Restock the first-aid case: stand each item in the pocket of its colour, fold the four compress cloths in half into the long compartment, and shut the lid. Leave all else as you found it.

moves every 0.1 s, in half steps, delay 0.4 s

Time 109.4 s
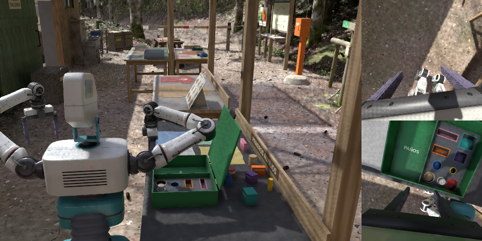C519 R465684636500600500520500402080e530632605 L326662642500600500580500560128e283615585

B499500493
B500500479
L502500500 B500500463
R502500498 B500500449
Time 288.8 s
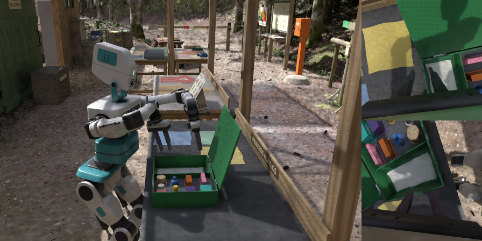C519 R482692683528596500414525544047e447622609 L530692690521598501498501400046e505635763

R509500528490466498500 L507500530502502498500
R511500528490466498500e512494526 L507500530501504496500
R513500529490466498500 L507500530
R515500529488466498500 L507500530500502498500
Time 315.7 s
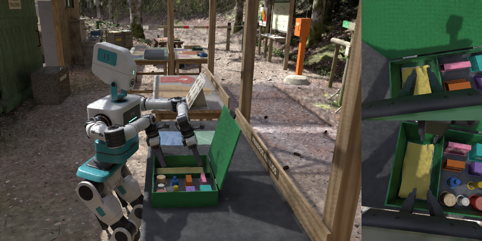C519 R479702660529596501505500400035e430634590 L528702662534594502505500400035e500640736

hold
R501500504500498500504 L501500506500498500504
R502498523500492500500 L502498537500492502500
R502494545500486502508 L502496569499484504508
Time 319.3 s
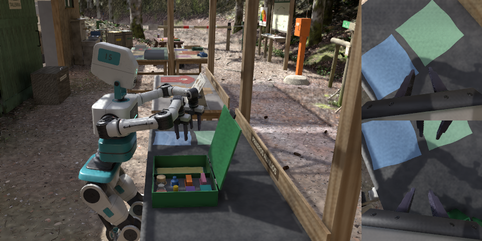C519 R504695733510597520590500456046e482635646 L526695778510597521590500457046e474641823

B500500565
B500500557
B500500548
B500500538
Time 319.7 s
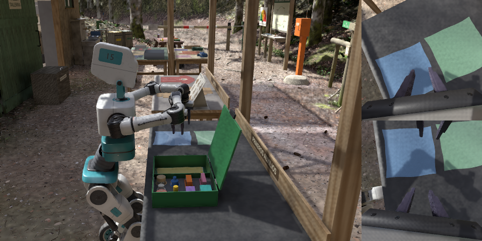C519 R497695757505597522598500478046e496635668 L508695806505597522598500479046e447641838

B500500527
R500500498 L502500498 B500500516
L502500498500502500500
R502500498 L502500498
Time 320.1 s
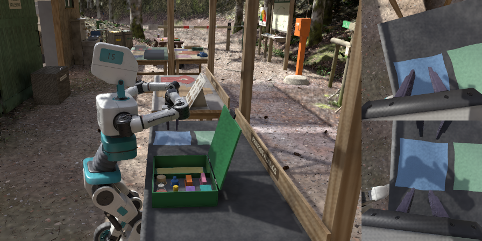C519 R488695774501597522600500496046e503635686 L490695824501597522600500496046e424641845

L500498498500500500500
L500500500
hold
hold
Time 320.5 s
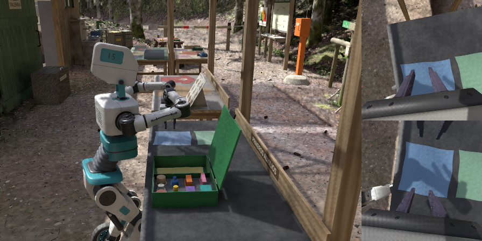C519 R485695779500597523600500501046e505635692 L484695829500597522600500502046e417641846

hold
R506532501 L508530501
R512562502 L515562505
R516574503 L519576505500502500500
R516572503500502500500 L518570503
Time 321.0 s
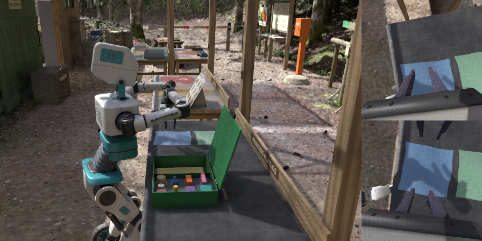C519 R485695779500597523600500501046e505635691 L484695829500597522600500501046e417641846

R510564502 L512562502
R506554501 L508554501
R504546501 L504548501
R502540500 L502540500
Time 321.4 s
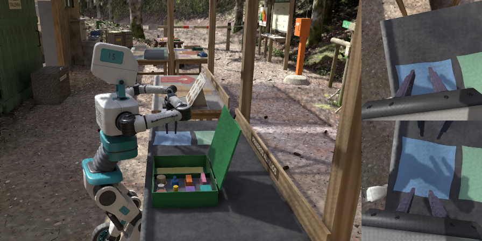C519 R487706779499597522600500501046e506640691 L487706830499597522600500501046e419645846

R498524500 L500524500
R498508500 L500508500
hold
hold
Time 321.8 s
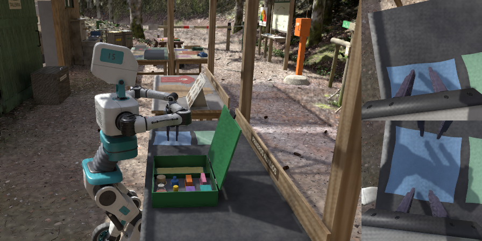C519 R489718780500597522600500500046e506647692 L489718830500597523600500501046e420650845

hold
R500502500 L500500500
L500502500
R500502500 L500504500
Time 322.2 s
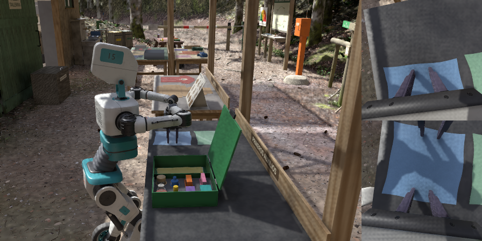C519 R489721779500597522600500500046e506649692 L489721830500597522600500501046e420652845

R500502500
R500504500 L500502500
L500504500
R500502500
R500502500 L500502500
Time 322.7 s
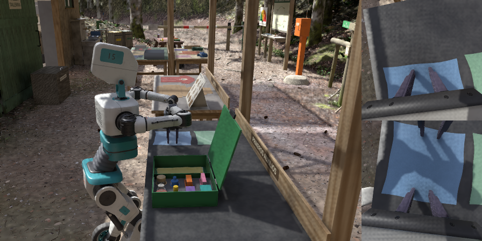C519 R489722779500597523600500500046e506649692 L489722830500597522600500501046e420652845

R500504500 L500502500
L500504500
L500504500
hold
R500504500
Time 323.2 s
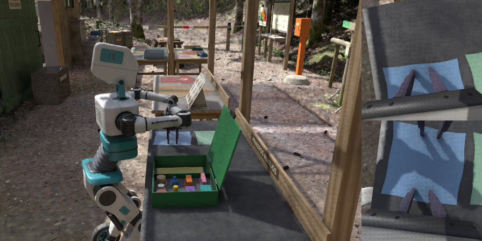C519 R489722779500597523600500500046e506649692 L489722830500597523600500501046e420652845

hold
hold
L500504500
hold
hold
L500506500
hold
hold
L500504500
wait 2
L500506500
R500504500500500500492 L500506500500502500492
hold
L500504500
hold
L500506500
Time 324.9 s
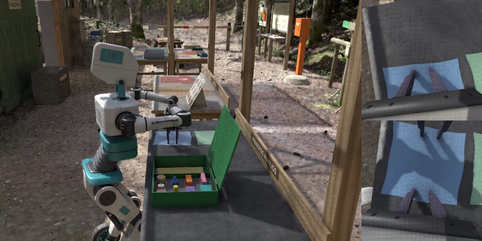C519 R489722779500597523600500500046e506649692 L489723830500597523600500501046e420652845

hold
R500506500500500500495 L500506500500500500495
hold
hold
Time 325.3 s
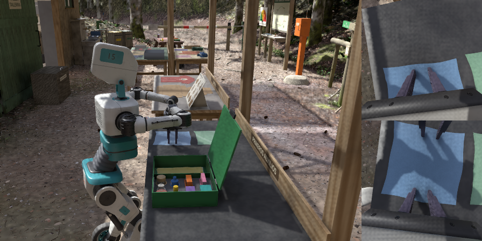C519 R489722780500597523600500500039e506649692 L489723830500597523600500500038e420652845

R500504500
R500504500500500500494 L500506500500500500493
hold
hold
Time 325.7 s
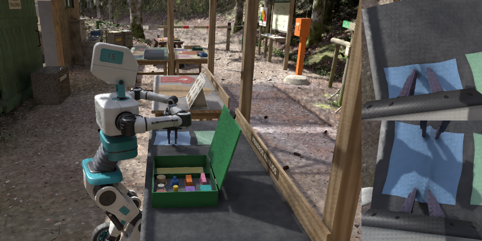C519 R489722780500597523600500500034e506649692 L489723830500597523600500500034e420652845

hold
R502504498498500500494 L500504500498500500495
hold
L502506500
hold
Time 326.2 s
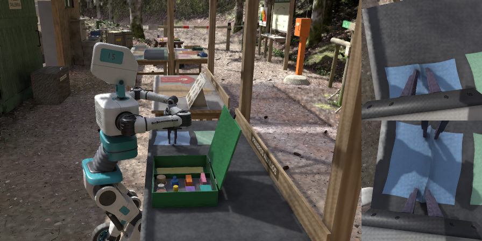C519 R489722780500597523600500500028e506649692 L489723830500597523600500500028e420652845

R502506500500500500495 L500506502500500500494
hold
hold
hold
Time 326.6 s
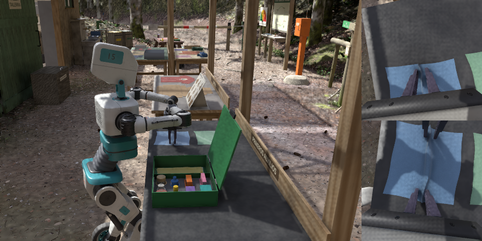C519 R489722780500597523600500500023e506649692 L489723830500597522600500500023e420652845

R502504498500500500493 L502506500500498500494
hold
R500504500
R500506500
R500506500500500502495 L500504502500500500495
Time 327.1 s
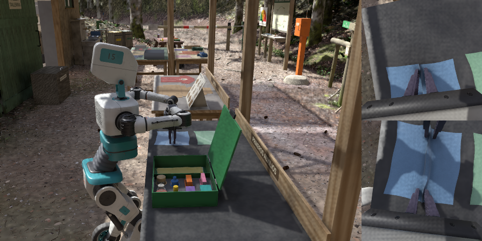C519 R489722780500597523600500500018e506649692 L489723830500597522600500500018e420652845

hold
R498506500498500500497 L500506502500500500497
hold
hold
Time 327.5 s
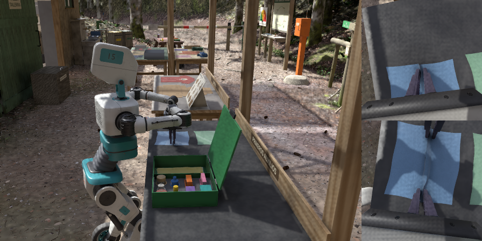C519 R489722780500597523600499500004e506649692 L489723830500597522600500500005e420652845

R496504499500500502500
R496506499
hold
hold
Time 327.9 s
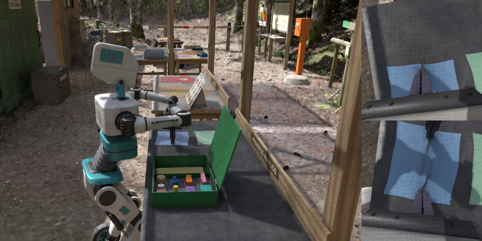C519 R489722780501597523600499500002e506649692 L489723830500597522600500500002e420652845

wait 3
R498488500 L500486502
R498472500500498502500 L500468500
R500462500 L502458500
R500460500 L500460500502500502500
R500460500 L500462500
R500460500 L500460500
R498456498 L500456500
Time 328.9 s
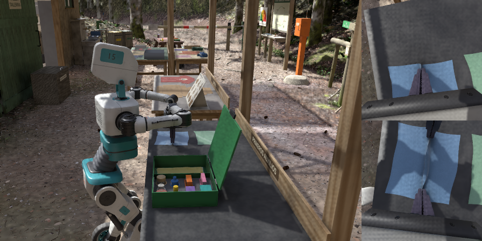C519 R489720780500597522600500501002e506648692 L489720830500597522600500500002e420651845

R498452498500502500500 L500450498500502500500
R498448500 L500448498
R496448499498502500500 L500448498500502500500
R494448497498504502500 L500448498500502500500
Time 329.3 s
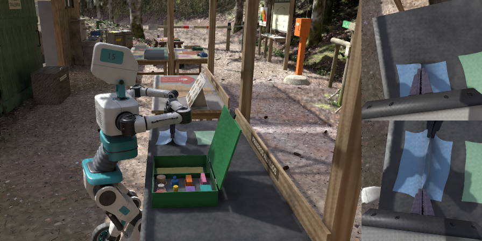C519 R489711779499597523600500501002e506643691 L489711830499597523600501500002e420648845

R495448495500504500500 L501448496500504500500e503466494
R489458492500508500500 L502458490500508500500e501462494
R482470487500512500500 L502468486500512500500e503474494
R474482487500518500500 L509482485500518500500e505486495
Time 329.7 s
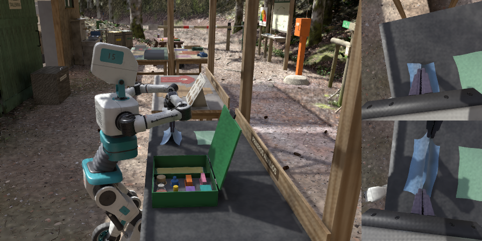C519 R488700779500597522600500500002e505638691 L489700830500597523600500499002e421643845

R471488489500524500500 L515490484500524500500
R471494491500526500500 L515496482500526500500
R471498491500526500500 L514498480500526500500
R469500489500526502500 L514500478500526500500
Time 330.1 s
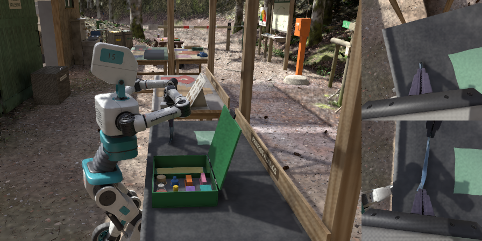C519 R486690777501598522600500493002e505633690 L489690828501597523600500493002e421636843

R469500489500526502500 L512500476500526500500
R469500491498526500500 L511500473500526500500
R469500491498526500500 L511500473500528500500
R469500491500526500500 L513500474498526500500
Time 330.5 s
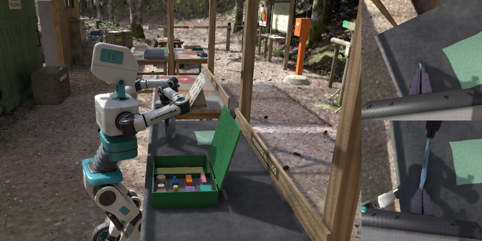C519 R479689775506597522597500475002e503629691 L492689824505597522597500475002e422635842

R473500493500526500500 L511500471498526500500
R473500493500526500500 L509500469500526500500
R470500495500526502500 L509500469500526500500
R472500497500524500500 L509500469500526500500
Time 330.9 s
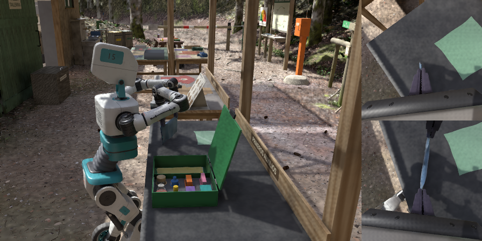C519 R472689773509598520590500456002e501626694 L495688818510597521590501456002e424635841

R476500498500524500500 L507500471500524500500
R484500497 L503500482500514500500
R494500499500504500500
R500500500
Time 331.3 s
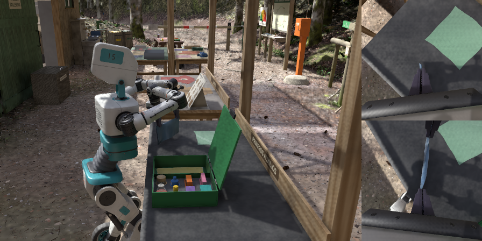C519 R466688771513598518579501439002e499623697 L497688812513597518579500439002e426636840

hold
hold
hold
hold
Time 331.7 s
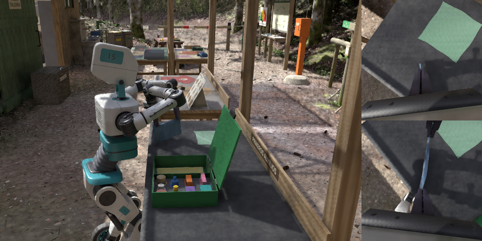C519 R463688771515597516572500431002e497621700 L498688808515597516572500430002e427636840

hold
hold
hold
hold
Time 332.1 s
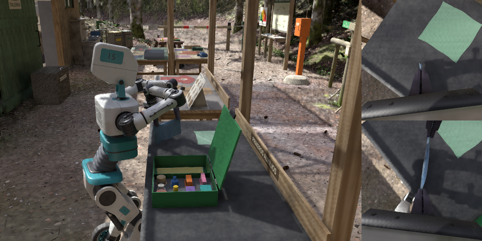C519 R463688771515597516572500431002e497621700 L498688808515597516572500430002e427636840

hold
hold
hold
hold
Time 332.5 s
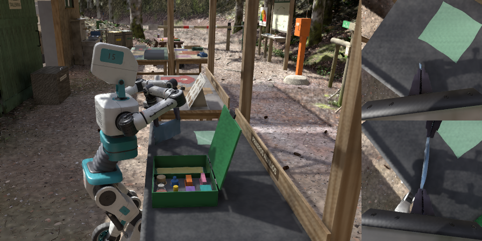C519 R463688771515597516572500431002e497621700 L498688808515597516572500430002e427636840

hold
hold
hold
hold
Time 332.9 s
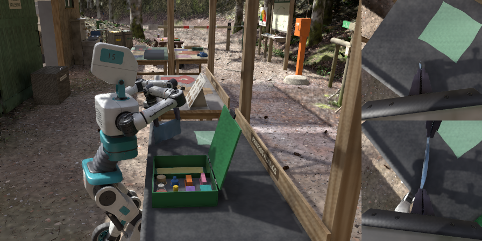C519 R463688771515597516572500431002e497621700 L498688808515597516572500430002e427636840

hold
B500500495
B500500484
B500500472
R502500498500502500500 L503500496500502500500 B500500461
B500500451
R500500498 B500500442
B500500435
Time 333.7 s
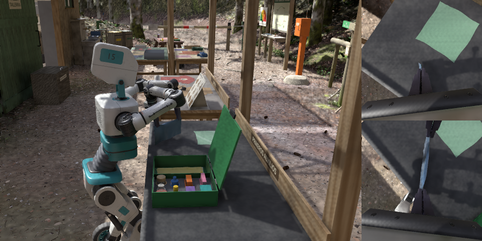C519 R464688769516597516570500429002e496621698 L501688805516597516570500428002e430636839

L500500498 B500500429
B500500426
B500500424
B500500424
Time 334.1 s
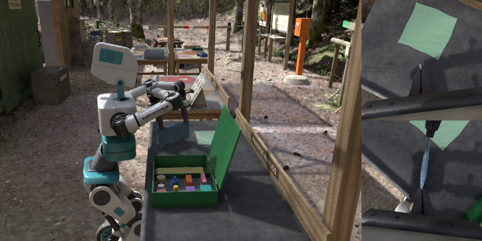C519 R472689758518597513557500418002e493621684 L514688787518598513557500418002e447636833

B500500425
B500500429
B500500435
B500500443
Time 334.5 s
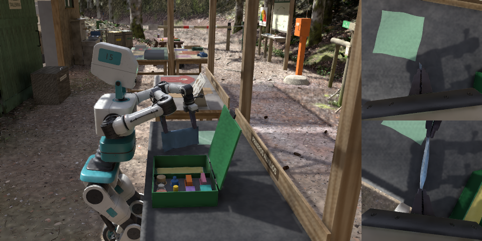C519 R480688740521597509537500407002e483621663 L527689758520598508537500407002e473636819

B500500452
B500500462
L500500502 B500500473
B500500484
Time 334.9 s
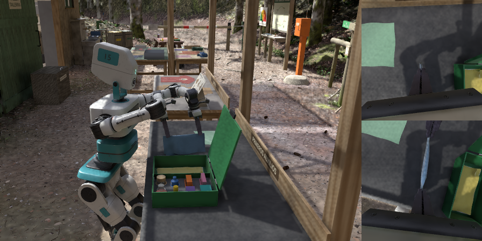C519 R483688722522597504517500401002e470621646 L533688730522598504516500401002e493636800

R500500502 L501500504
hold
hold
hold
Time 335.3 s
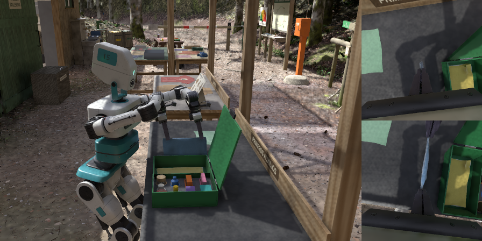C519 R483688713522597502506500400002e461621637 L534688716522597502506500400002e503636788

hold
hold
hold
hold
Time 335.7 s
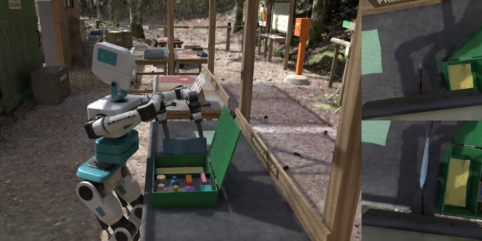C519 R483688713522597501506500400002e460621637 L534688716522597501505500400002e503636787

hold
hold
hold
hold
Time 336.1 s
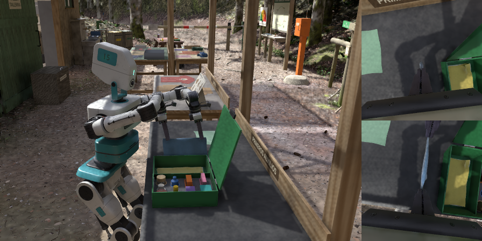C519 R483688713522597502506500400002e460621637 L534688716522597501505500400002e503636787

hold
hold
hold
hold
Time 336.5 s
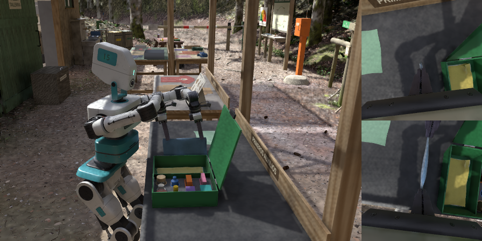C519 R483688713522597502506500400002e460621637 L534688716522597501505500400002e503636787

hold
hold
hold
hold
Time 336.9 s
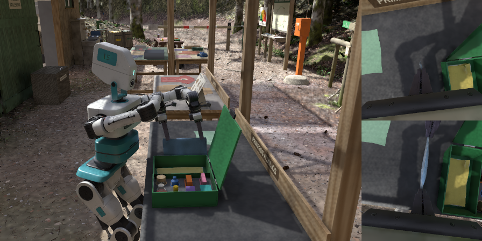C519 R483688713522597502506500400002e460621637 L534688716522597501505500400002e503636787

hold
hold
hold
hold
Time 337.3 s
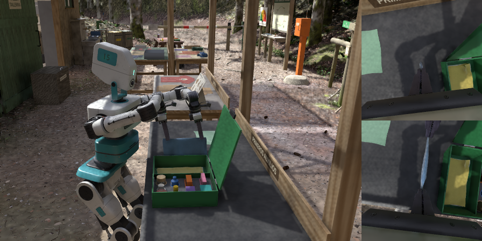C519 R483688713522597502506500400002e460621637 L534688716522597501505500400002e503636787

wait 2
R487500482 L487500482
R474502461 L474502461
R472502452 L470502450
R474504451 L474504449
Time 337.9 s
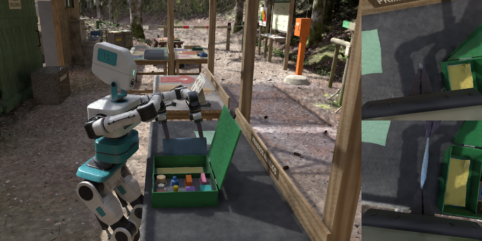C519 R483688713522597502506500400002e460621637 L534688716522597501505500400002e503636787

R482506442 L482506442
R489510433 L490510431
R496514430 L496516430
R501518435 L501520435
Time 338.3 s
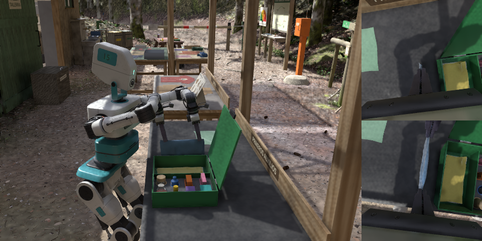C519 R479689706523597502506501400002e458621630 L530689709522597502505500400002e505635781

R505522438 L505520438
R504522440 L504520440
R504522444 L504522444
R503524450e469514458 L503524448
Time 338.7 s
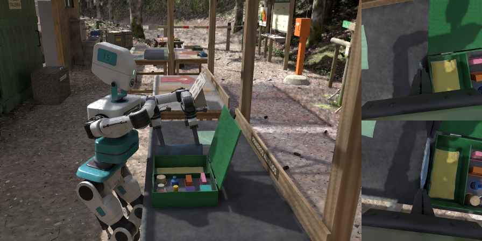C519 R476691692522597502506501400002e453624616 L527691695522598502505501400002e506635768

R501526458 L504526456
R501526462 L502526464
R502526466 L504526466
R501526468 L504528466
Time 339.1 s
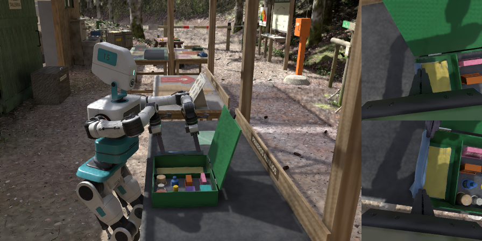C519 R477696679522597502506501400002e446629605 L527696682522598502505501400002e505637755

R501528468 L502528466
R502528466 L501528468498500498500
R502528466 L501528468
R503528468 L503526468
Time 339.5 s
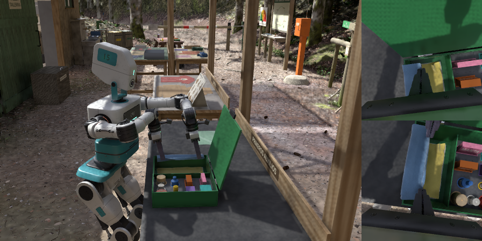C519 R477701670522597502506500400002e440633598 L528702673522598502505500400002e503640746

R503526470 L503524470
R501524472 L501524472
R500520476 L500522474
R501518480 L502518478
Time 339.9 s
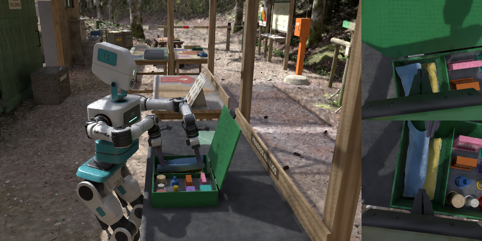C519 R478708663522597502506500400002e435637592 L528708666523597501506500400002e501643739

R501518480 L503518480
R501516480 L501518480
R500510486 L500510486
hold
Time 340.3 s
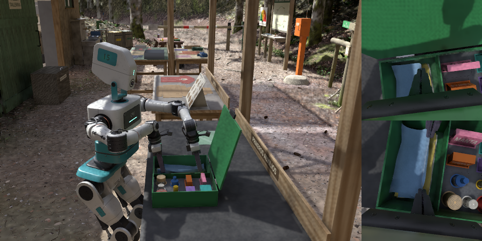C519 R478713657522597502506500400002e430641589 L529713659523597501505500400002e498646732

hold
hold
R500500500500500500522 L500500500500500502522
hold
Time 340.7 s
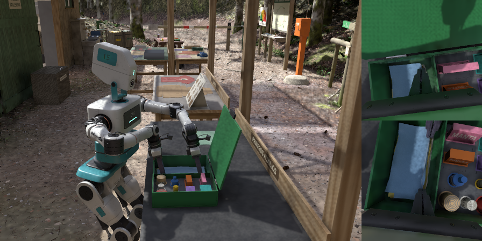C519 R478716653522597502506500400002e427643587 L529716656523597501506500400002e496648728

hold
hold
hold
hold
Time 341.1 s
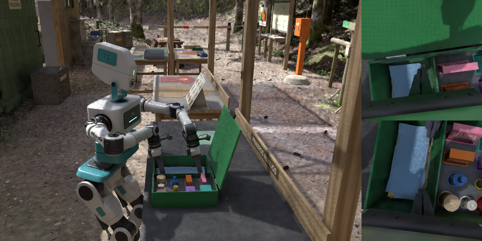C519 R478716653522597501506500400002e427643587 L529716656522597501506500400002e496648728

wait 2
R498482502 L500482502
R497462504500500500504 L497462504502500498504
R496450510 L496448510
R497446518500500502510e512466512 L495446517500500500510
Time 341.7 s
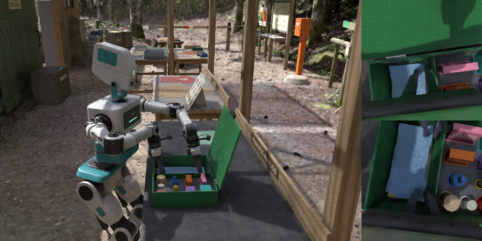C519 R478716653522597501506500400024e427643587 L529716656522598501505500400024e496648728

R498444524e517460519 L498444524
R497442528499500504506 L497442528500500500512
R495442528499500504500 L497442528
R498446526499500504500 L496446526
